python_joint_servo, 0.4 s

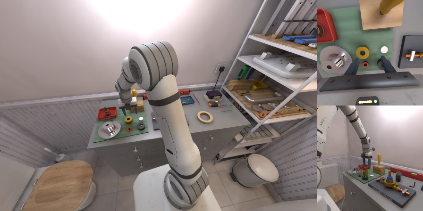R joints -21 24 108 0 48 25, 524 176 105, -1 -1 -100, -7 -100 1, 65. Torso joints 510. Base. Camera 2 127 664, 68 -20 -70, -28 -96 0
arm.servo_j([-0.364, 0.422, 1.885, -0.006, 0.842, 0.438])
arm.gripper.move(0.065)
torso.move(0.510)
base.move(0.000, 0.000, 0.000)

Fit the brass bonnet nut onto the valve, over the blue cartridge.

arm.servo_j([-0.409, 0.491, 1.853, 0.000, 0.802, 0.479])
base.move(0.000, 0.000, -0.001)
